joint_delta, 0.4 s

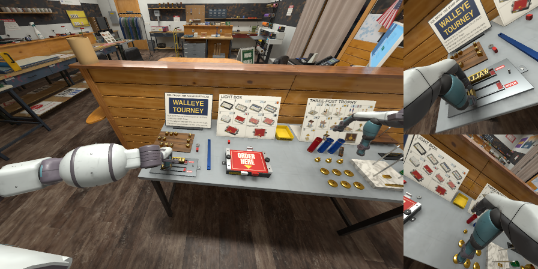R joints 25 73 -1 106 67 -72 17, 620 -559 292, 0 0 -100, 100 0 0, 119, tips 21 -14 152, 30 130 154, 6 130 155. L joints 62 63 -80 125 25 -71 81, 560 249 45, -1 -1 -100, -99 -16 1, 7, tips 22 -40 153, 23 -79 155, 9 -56 79. Torso joints 551. Base. Head 7 42. Camera 134 10 688, 74 9 -67, 12 -99 0

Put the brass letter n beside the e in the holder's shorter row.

R499500501500500500500500t500500500i500500500m500500500 L493500499495493507501493t501487496i502514496m500500500 B500500500
